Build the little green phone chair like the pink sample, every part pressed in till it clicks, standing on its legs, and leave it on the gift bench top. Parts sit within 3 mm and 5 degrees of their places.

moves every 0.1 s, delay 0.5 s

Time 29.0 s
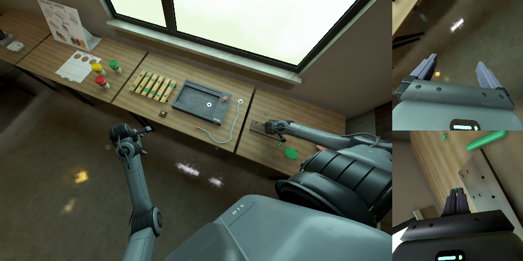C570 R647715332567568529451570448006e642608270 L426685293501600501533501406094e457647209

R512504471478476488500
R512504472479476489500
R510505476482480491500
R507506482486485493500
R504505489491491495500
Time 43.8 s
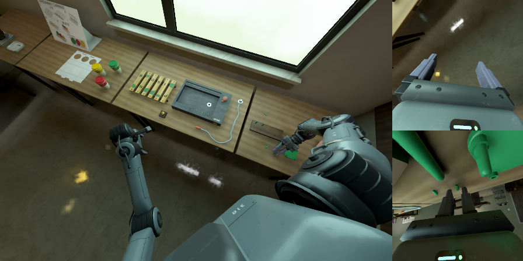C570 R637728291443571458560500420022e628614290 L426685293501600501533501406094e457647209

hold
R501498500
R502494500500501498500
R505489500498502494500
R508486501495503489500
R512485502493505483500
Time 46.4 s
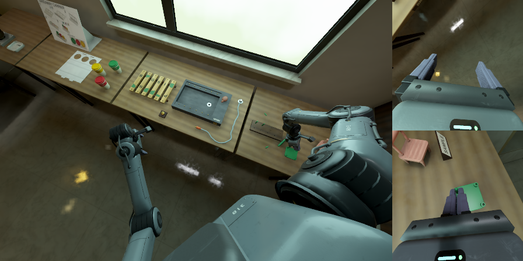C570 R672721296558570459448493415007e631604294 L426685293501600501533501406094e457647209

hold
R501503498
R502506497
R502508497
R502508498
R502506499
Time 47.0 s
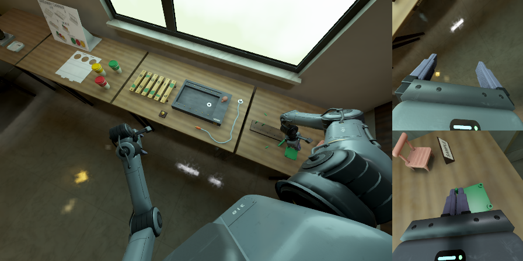C570 R674722297563567460446500416007e629609294 L426685293501600501533501406094e457647209

R500505500
R500503500
R500502500
hold
hold
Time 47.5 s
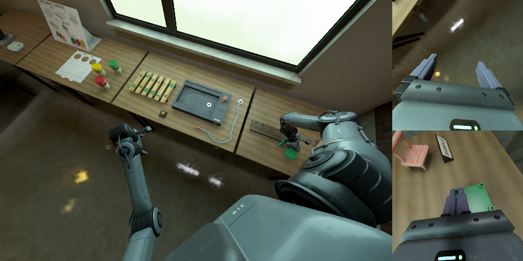C570 R675725295563567460446500416007e628611293 L426685293501600501533501406094e457647209

hold
R498502500501500500500
R497504499501500501500
R495507498
R492509498500500503500
R491511497501500504500
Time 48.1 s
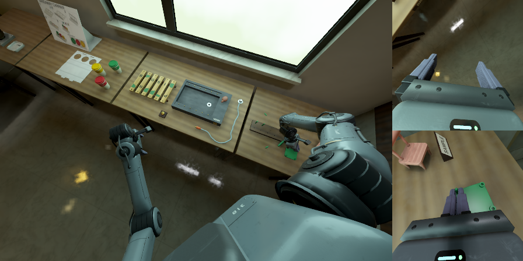C570 R675726295563567460446500416007e627613293 L426685293501600501533501406094e457647209

R490513497
R489513497501500504500
hold
hold
hold
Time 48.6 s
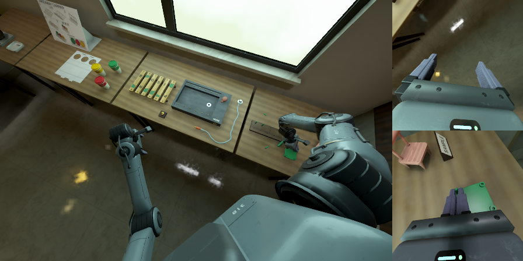C571 R673725295563567460446500416007e625612293 L425684295501600501532501405094e454645211

R494507498501501503511
R499501500501501501500
R500500500
R501500500
hold
R500500500500500500500
hold
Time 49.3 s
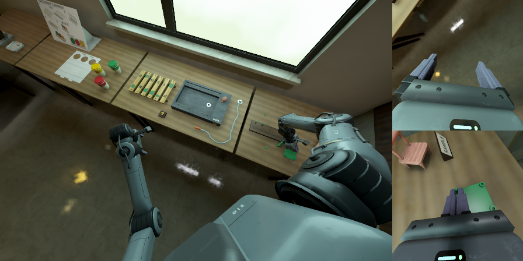C570 R675719296563566460447500415007e626606293 L427677294501600501533501406094e457639210

L500500500
hold
hold
R500496500
R500491500
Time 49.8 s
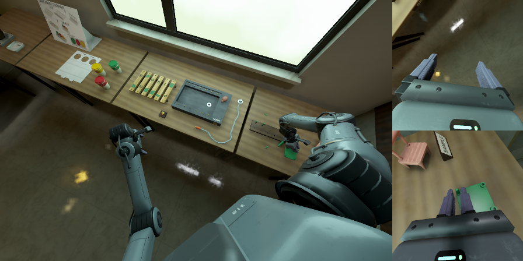C570 R675727295563567460446501416018e627613293 L426685293501600501533501406094e457647209

R499485500499499502500
R495481501498499506504
R490481502495497512500
R484484502493496518500
R478491503492494524500
R474497504491492529500
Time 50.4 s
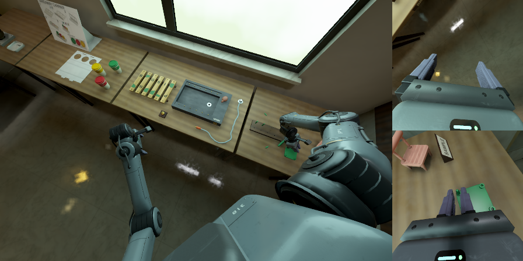C570 R675724295563567460446500416018e628611293 L426685293501600501533501406094e457647209

R471500504491491532500
R470501504493490533500
R470502504496490534500
R470502504499489534500
R471503504501489533500
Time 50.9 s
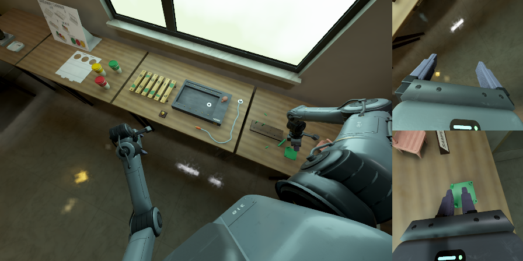C570 R666716296543579457458475413022e635596295 L426685293501600501533501406094e457647209

R471505504503489533500
R470507503506489533500
R471506503508489532500
R471507504509490531500
R472507505510491529500
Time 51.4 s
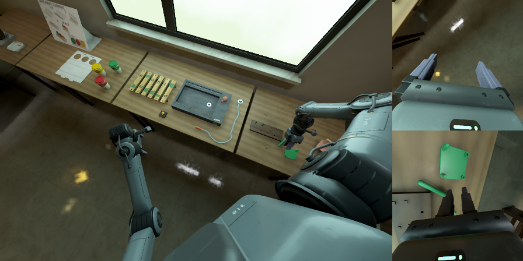C570 R650717299499588453501453412022e637589296 L426685293501600501533501406094e457647209

R476507503510493524500
R483506502509496519500
R490505501506498512500
R494504501503499506500
R497502501501499502500
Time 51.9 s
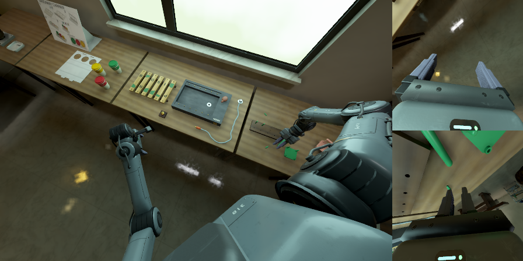C570 R634720301456580459542478412022e636597294 L426685293501600501533501406094e457647209

hold
hold
hold
hold
R500506500
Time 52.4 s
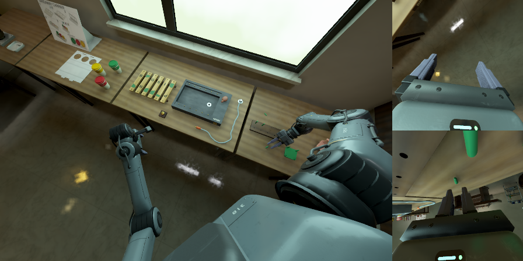C570 R627723302438570465550501414022e632606292 L426685293501600501533501406094e457647209

R499511499
R497514498
R498514499500500500478
R499511500
R500506500
hold
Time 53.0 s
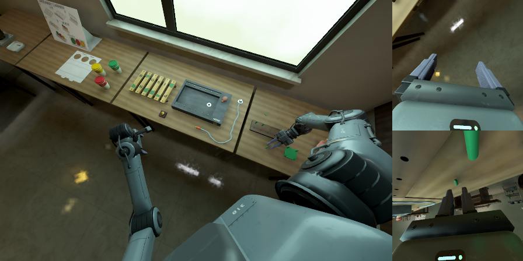C570 R627724301439571464551500414022e631607292 L426685293501600501533501406094e457647209

R501501500500500499500
hold
hold
hold
hold
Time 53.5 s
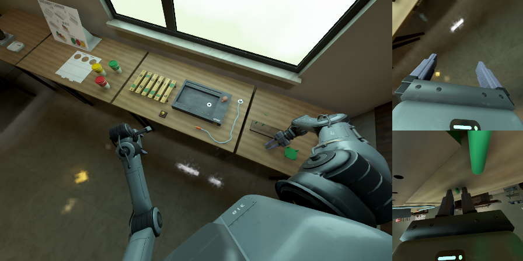C571 R624728301438570465550500413021e625613293 L425683295501600501532501405094e454645211

R500498499
R501494499499501498500
R506489497496502493500
R512487495494503487500
R517487493491505480500
R521488490489508474500
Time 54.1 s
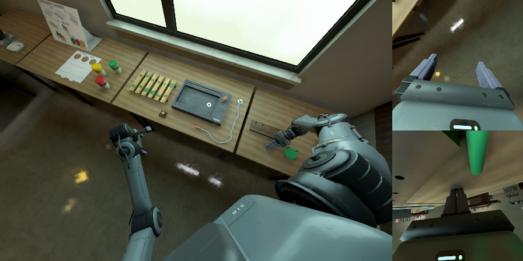C570 R626729301439571464551500414006e626614292 L426685293501600501533501406094e457647209

R524491488489510470500
R526493488490510467500
R526495488493511466500
R526495488495512466500
R527497487497512466500
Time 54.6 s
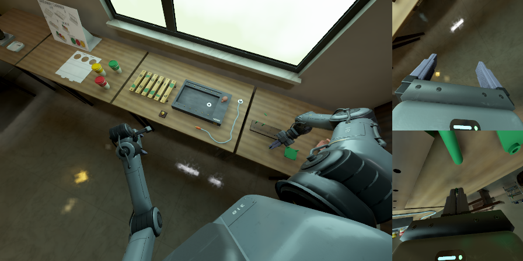C570 R631724299452578461544483412006e634603292 L426685293501600501533501406094e457647209

R527498487500511465500
R527499487503511465500
R527500488505511465500
R526501488508510466500
R525501488509509468500
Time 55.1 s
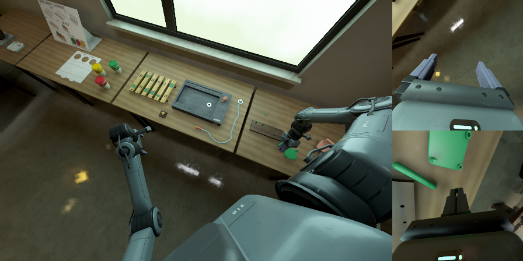C570 R645720292495588453504453412006e638590294 L426685293501600501533501406094e457647209

R521502489509507473500
R516503493508505479500
R510503496505502486500
R505503498502501493500
hold
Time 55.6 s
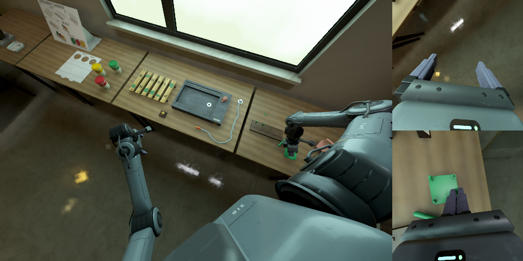C570 R660720286541579455459473413006e637595293 L426685293501600501533501406094e457647209

R501500499
R501500499500500500500
hold
R500500500
hold
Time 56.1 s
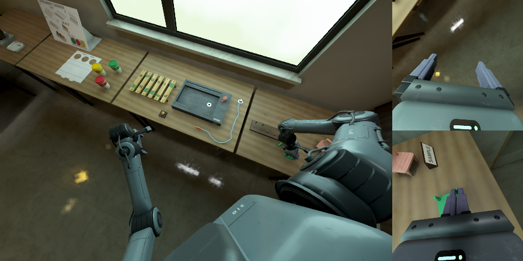C570 R667721282563567460446499416006e634605290 L426685293501600501533501406094e457647209

hold
R500503499
R501506498
R501508498
R501508499
R500506499
R500504500
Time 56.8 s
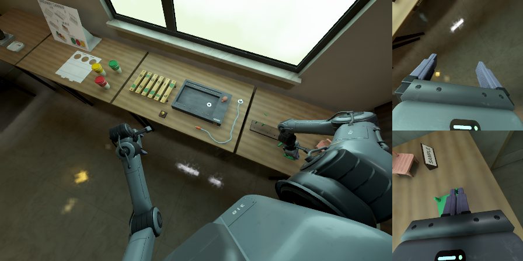C570 R668721282563566460446500416006e634605290 L426685293501600501533501406094e457647209

R500503500
hold
R500501500
hold
hold
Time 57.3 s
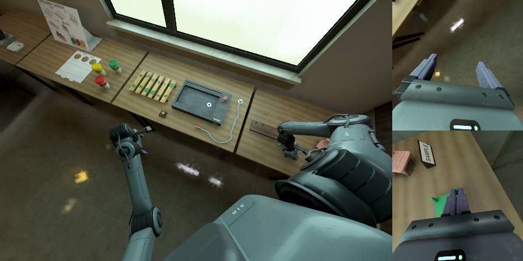C570 R668725281563566459446500416006e633609289 L426685293501600501533501406094e457647209

hold
R499501501
R498503501500500501500
R496505500501500502500
R494508500
R494509501502500503500
R493510501
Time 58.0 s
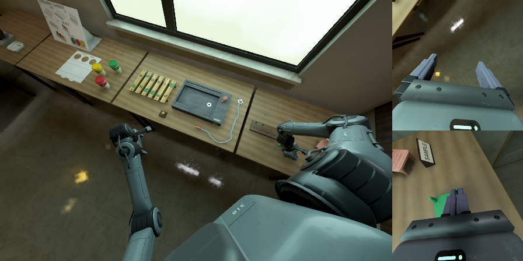C570 R668726281563566460446500416006e633610288 L426685293501600501533501406094e457647209

hold
R492511500
hold
R493510500
R494509500502500503511
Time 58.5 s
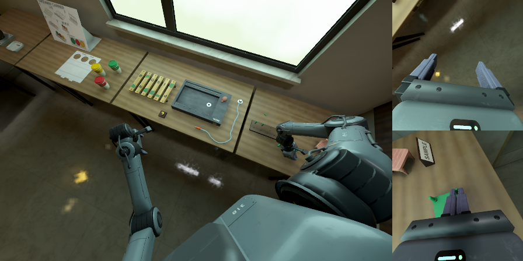C571 R666725281562566459446499416006e630609289 L425684295501600501532501405094e454645211

R496505500501500502500
R499501500500500501500
R501499500500500500500
hold
hold
hold
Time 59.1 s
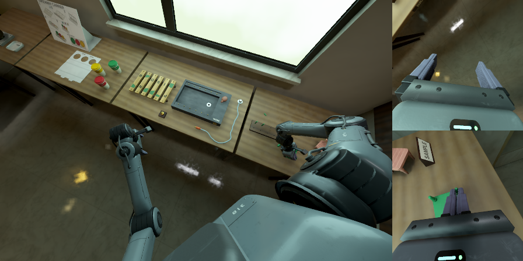C570 R668727281563566460447500415006e632611288 L427685293501600501533501406094e457647209

hold
hold
R500496500
R500490500
R500484503499498502500
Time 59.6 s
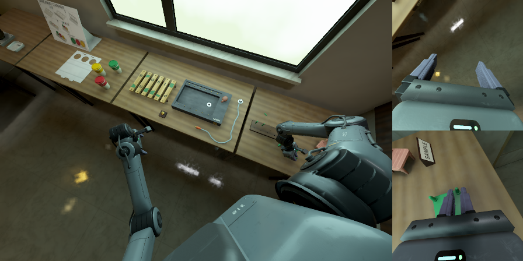C570 R668726281563566460446500416018e632610288 L426685293501600501533501406094e457647209

R498481507499495505504
R495481514498490509500
R493484521497485513500
R490490528497479517500
R488496533497474520500
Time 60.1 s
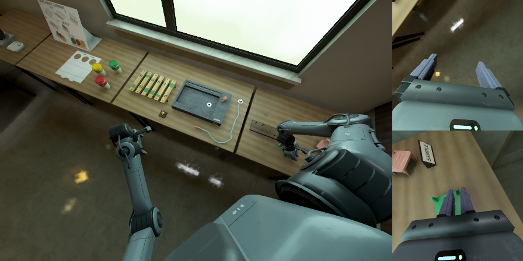C570 R668724282563566460447499415018e633608289 L426685293501600501533501406094e457647209

R488499535497471520500
R487499536499469519500
R487499536500468517500
R487500536501467516500
R487500537503466514500
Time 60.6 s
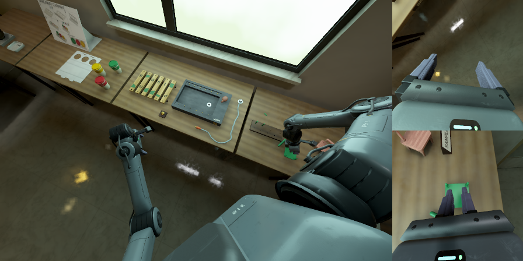C570 R663715294554581476481484403022e638587295 L426685293501600501533501406094e457647209

R487500536505466512500
R487501536506466511500
R488503536507465509500
R488504537509465507500
R487505536511466505500
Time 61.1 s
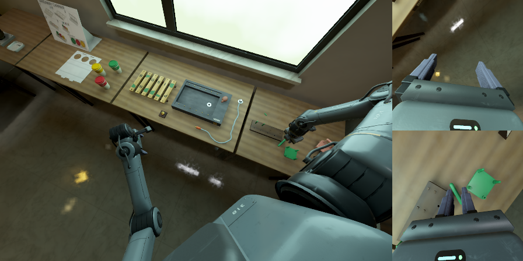C570 R657715312534594501539486409022e638576298 L426685293501600501533501406094e457647209

R487506536513466504500
R487506536514467502500
R487506536516468501500
R487506537517468500500
R488507535518469498500
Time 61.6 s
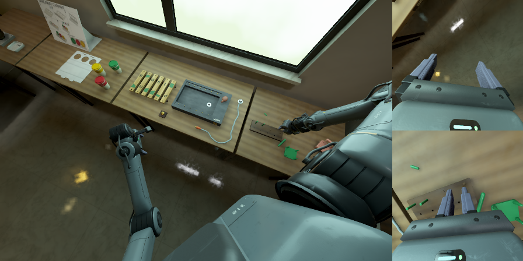C570 R649716333508596528587506452022e638575298 L426685293501600501533501406094e457647209

R488507533519472497500
R489507528517478497500
R492507522514483497500
R495505514509489498500
R498504506504495499500
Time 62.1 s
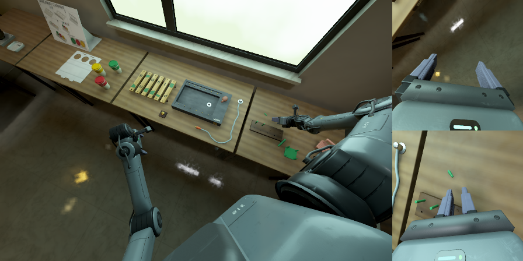C570 R642719353481584551598513515022e639589293 L426685293501600501533501406094e457647209

R500502502502499500500
hold
R500501500500500500500
hold
R500500500
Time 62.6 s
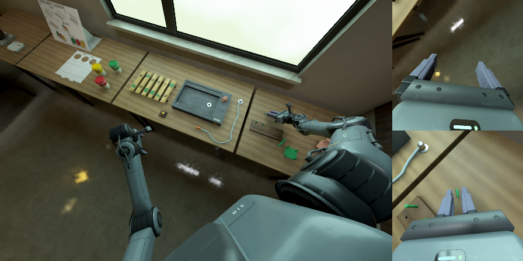C570 R638722364466571561587500549022e633609287 L426685293501600501533501406094e457647209

hold
R500500500
R498504502500499500500
R495509504500498500500
R494514504500498500500
R496515503500499500478
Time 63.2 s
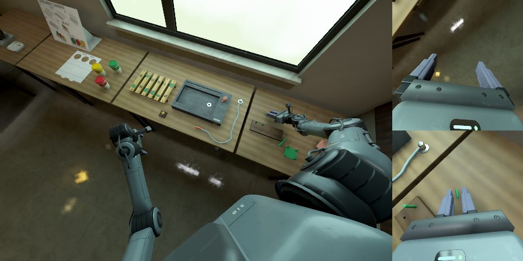C570 R638723365465571562587500549022e632612287 L426685293501600501533501406094e457647209

R498511501500499500500
R499505500
hold
hold
R500501500
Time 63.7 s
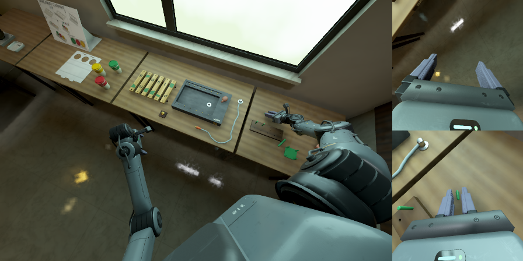C570 R636727366464571561586500552022e628617286 L426685293501600501533501406094e457647209

hold
hold
hold
R500496500
R500492499500500499500
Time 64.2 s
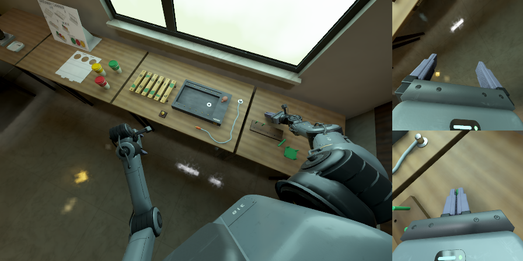C570 R636729366463571561585500552007e624622286 L426685293501600501533501406094e457647209

R502487495500499495500
R503484488500498491500
R506484477499496484500
R507486467498493478500
R508490459497491473500
R509493453495490470500
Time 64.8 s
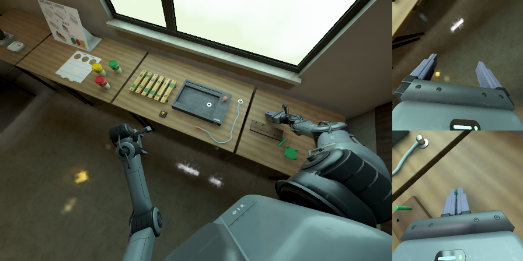C570 R636727366464571561585498552006e627619286 L426685293501600501533501406094e457647209

R510495451493490469500
R510495452492489469500
R510497452489489470500
R510499452487489470500
R510500453486489471500
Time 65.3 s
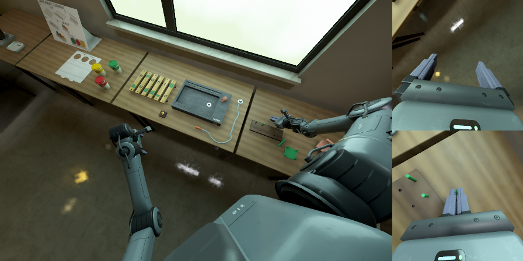C570 R640720349488582556572468562006e638592293 L426685293501600501533501406094e457647209

R510502452484489472500
R510504453481490474500
R510504453479491474500
R510505454479491476500
R509506457479492478500
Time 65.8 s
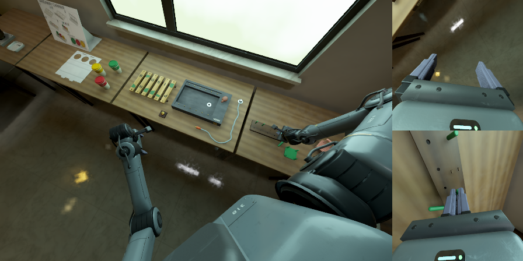C570 R646718322528587541531451582006e639580296 L426685293501600501533501406094e457647209

R507506464482495482500
R505505473486497487500
R503505484491498492500
R502504491495499496500
R501503496498500498500
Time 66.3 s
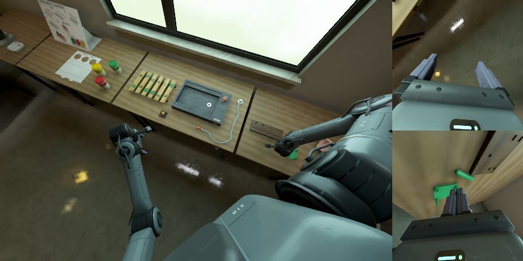C570 R652719297562576520494479598006e638589294 L426685293501600501533501406094e457647209

hold
hold
hold
R500503500
R499506501
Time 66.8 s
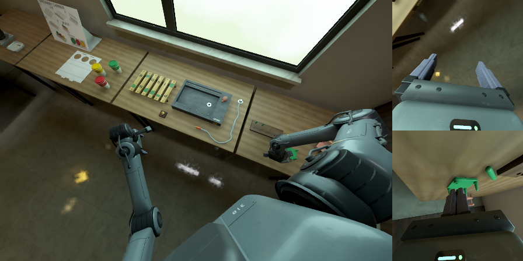C570 R654721286574566510486500599006e635604290 L426685293501600501533501406094e457647209

R499508501501500501500
R499508501
R500506500
R500504500
R500502500
R500501500
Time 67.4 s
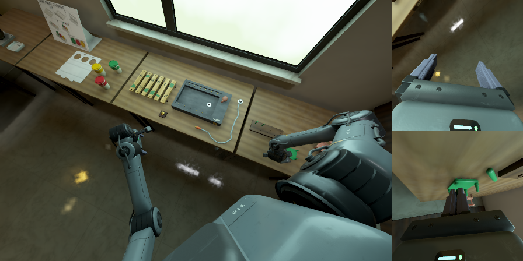C570 R654723286574566510487500599006e634605289 L426685293501600501533501406094e457647209

R500501500
hold
hold
hold
R499502500500501501500
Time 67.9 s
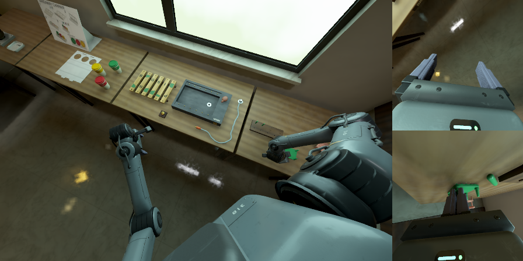C570 R654726286574567511487499599006e634607289 L426685293501600501533501406094e457647209

R498504499
R498506499500500502500
R497508498
R497508498
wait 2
R498504499499501502511
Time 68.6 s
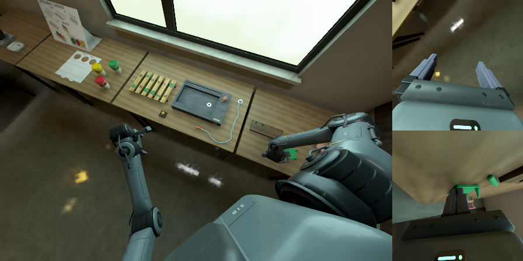C571 R652725286574567510488499599006e632606289 L425683295501600501532501405094e454645211

R499500500500500501500
R500500500500500501500
hold
R501499501
hold
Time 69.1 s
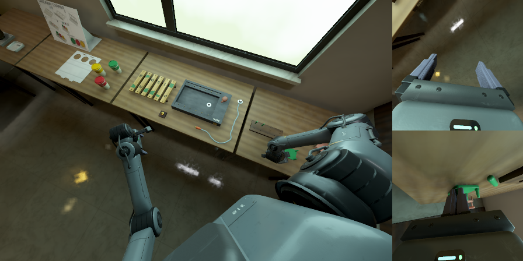C571 R652725286574566510488499599006e631607289 L425684295501600501532501405094e454645211

R499500500
hold
hold
R500496500
R502491500500502500540
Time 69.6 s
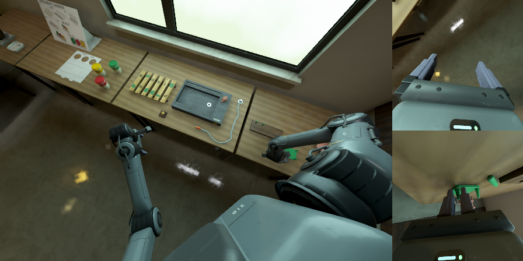C570 R654726286574567510487499599017e634607289 L426685293501600501533501406094e457647209

R507486502500508500540
R511483504500514501540
R516484506499521501540
R520488507499526500540
R518495507499525500540
R515501506499521500539
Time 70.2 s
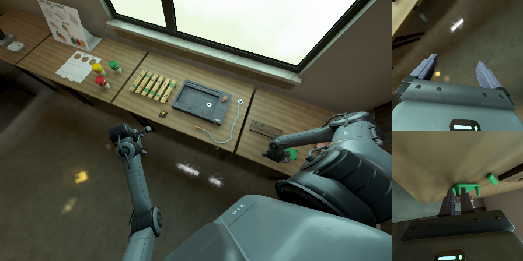C570 R654724286574567509488499599017e634606290 L426685293501600501533501406094e457647209

R509504503500514500500
R505504502500508499500
hold
hold
R500500500
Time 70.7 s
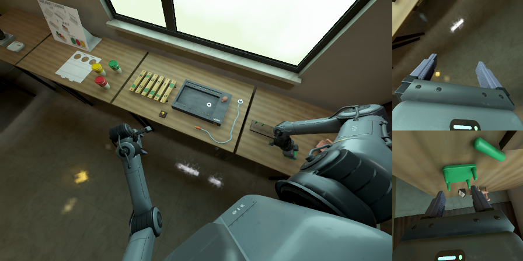C570 R663718290570568478530500595076e634601293 L426685293501600501533501406094e457647209

hold
hold
R500506500
R500513500
R499519500
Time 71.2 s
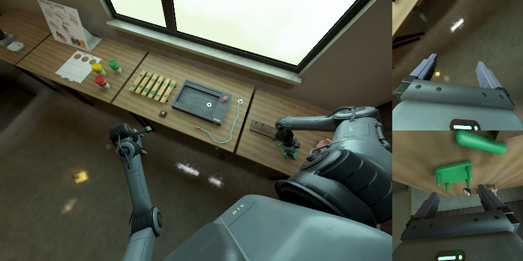C570 R665719291568567470540500591094e634603293 L426685293501600501533501406094e457647209

R499521500500499500460
R499517500500499500460
R500510500500500500460
hold
R500501500
R500500500500500500460
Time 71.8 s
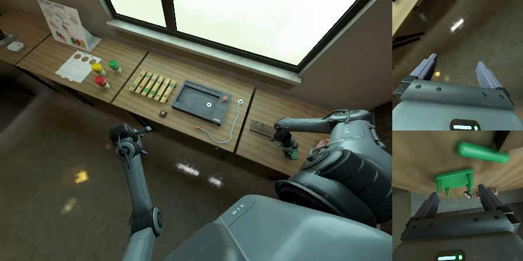C570 R665724291568567470540500591094e632607292 L426685293501600501533501406094e457647209

R500500500500500500490
R500500500500500500490
R500500500500500500490
hold
hold
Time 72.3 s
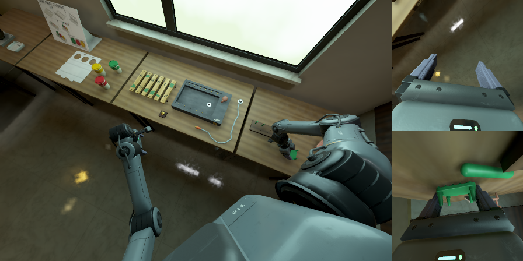C570 R665729291568567470540500592076e629612291 L426685293501600501533501406094e457647209

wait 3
R500496500
R500491500501500500500
R501486500504502499500
R501483500508504498500
R500483500514507496500
R500484499520510494500
R499488498526512494500
R500492499530514494500
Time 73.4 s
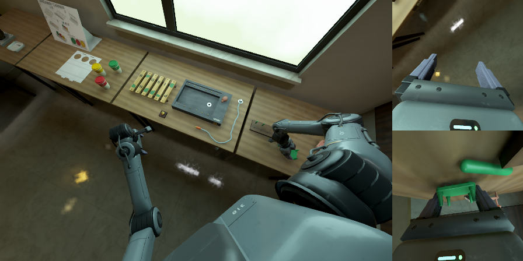C570 R665727291568567471540499592076e630610291 L426685293501600501533501406094e457647209

R500493499532516495500
R500493499533516496500
R500493499533515497500
R500494499533515499500
R500496499533515501500
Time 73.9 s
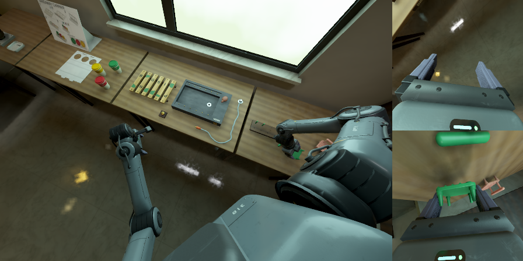C570 R665719290570569482552468579076e636599292 L426685293501600501533501406094e457647209

R500497499532515502500
R500500499532515504500
R500503499532515506500
R500504498532514507500
R499505498532514508500
